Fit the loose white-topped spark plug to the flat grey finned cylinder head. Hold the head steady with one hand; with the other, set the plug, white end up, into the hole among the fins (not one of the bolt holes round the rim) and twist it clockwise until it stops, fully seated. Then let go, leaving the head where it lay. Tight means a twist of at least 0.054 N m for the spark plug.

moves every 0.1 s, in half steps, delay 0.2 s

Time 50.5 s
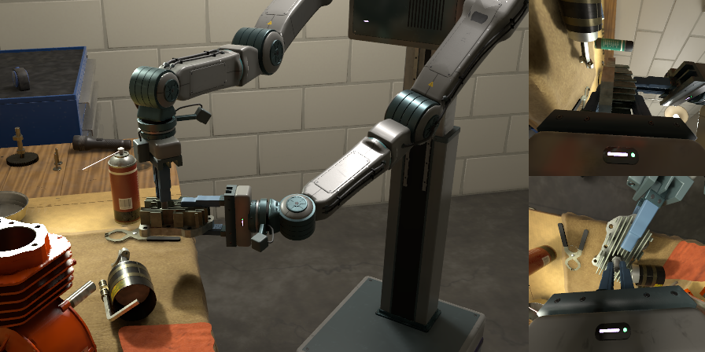C525 R453636524500600500527500404010e499584604 L462645524400501507499400500046e582614577

R506498505500656500500
R505498504500656500500
R505498504500656500500
R505498504499656503500
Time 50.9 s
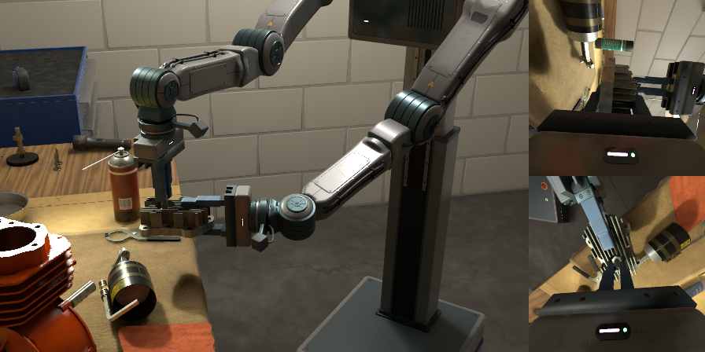C525 R453637524500600500447501415010e499584604 L462645524400501507499400500046e582614577

R505498507499656503500
R505498507499656503500
R506498505498648501500
R505498504498608501500
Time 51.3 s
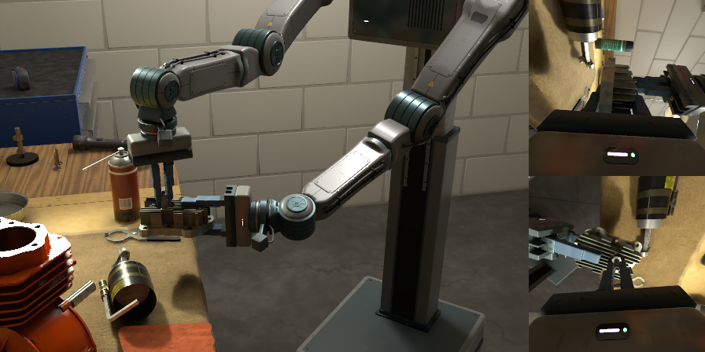C525 R453637525500600501402500483010e499584604 L462645524400501507499400500046e582614577

R505498504500564500500
hold
hold
hold
